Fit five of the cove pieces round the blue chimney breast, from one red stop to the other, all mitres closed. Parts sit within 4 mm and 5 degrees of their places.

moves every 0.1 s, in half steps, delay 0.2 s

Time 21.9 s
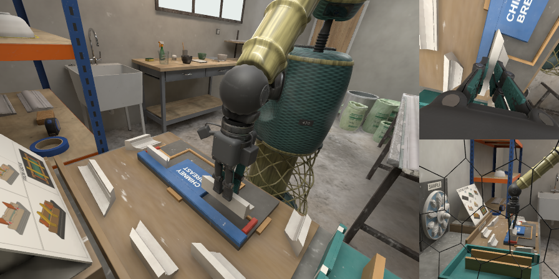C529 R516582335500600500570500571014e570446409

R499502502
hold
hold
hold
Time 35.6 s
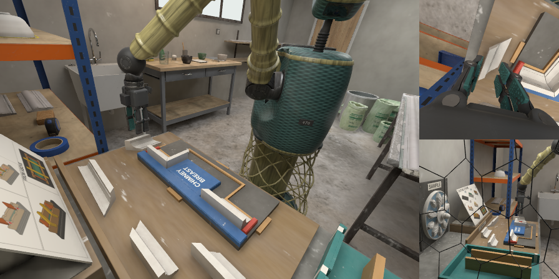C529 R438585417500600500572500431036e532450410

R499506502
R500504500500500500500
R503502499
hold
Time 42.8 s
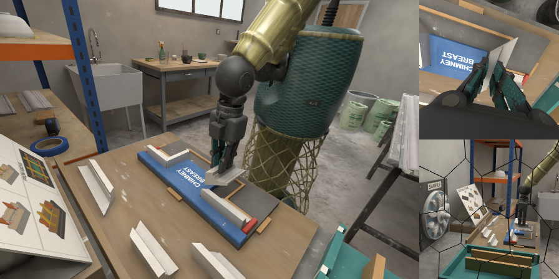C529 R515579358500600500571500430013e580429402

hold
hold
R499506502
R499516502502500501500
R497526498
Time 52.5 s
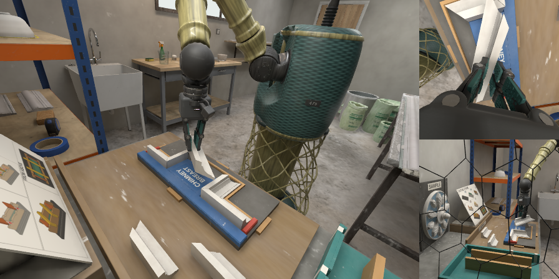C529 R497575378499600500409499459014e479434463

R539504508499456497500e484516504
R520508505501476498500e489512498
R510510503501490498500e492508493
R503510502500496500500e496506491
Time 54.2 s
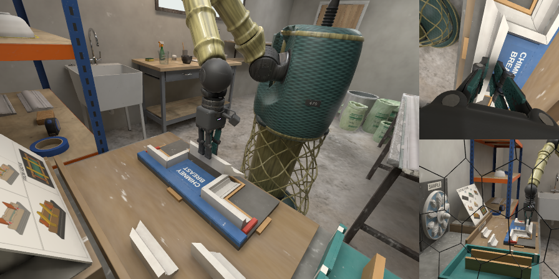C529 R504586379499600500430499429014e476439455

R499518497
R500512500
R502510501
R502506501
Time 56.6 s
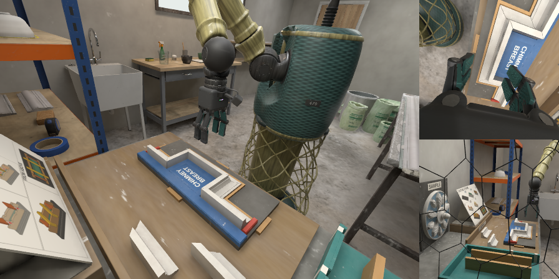C529 R506570387499600499430499429070e477434473

R507480516e592428481
R509480517e617420468
R505480512e636420460
R500476512e648426458
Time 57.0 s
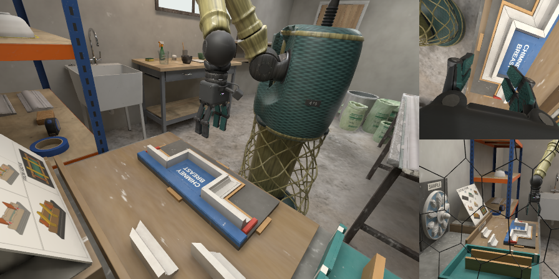C529 R507567390499600500430500429070e496420470

R503474515e645440461
R503480511499500502500e597464475
Re535488490
hold
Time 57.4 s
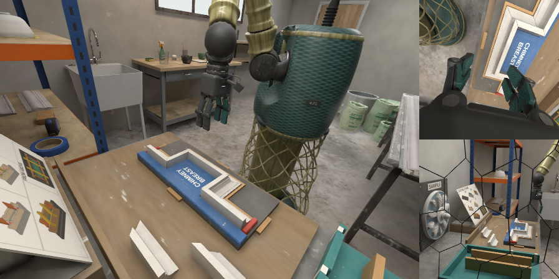C529 R508562393499600500430499429070e523407463

hold
hold
hold
R504500500
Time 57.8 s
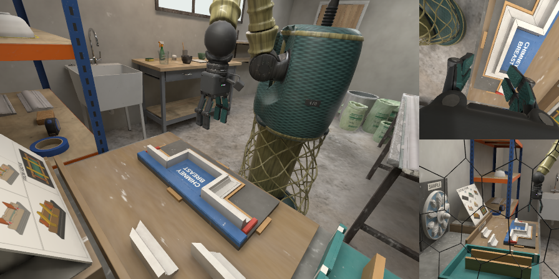C529 R507562393499600500430499429070e524407463

hold
hold
hold
hold
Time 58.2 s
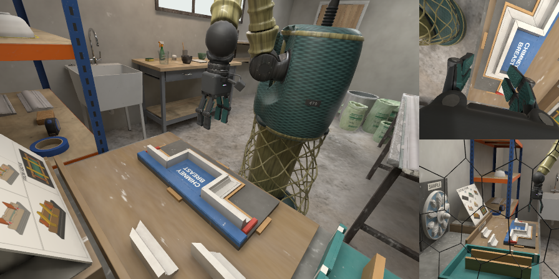C529 R508562393499600500430499429070e524407462

hold
hold
hold
hold
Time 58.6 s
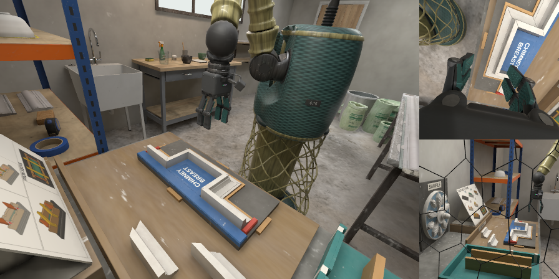C529 R507562393499600500430499429070e524407462

hold
hold
hold
hold
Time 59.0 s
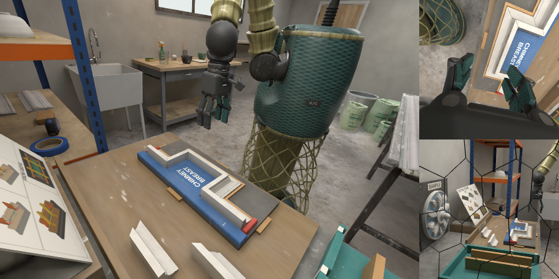C529 R507562393499600500430499429070e524407462

done
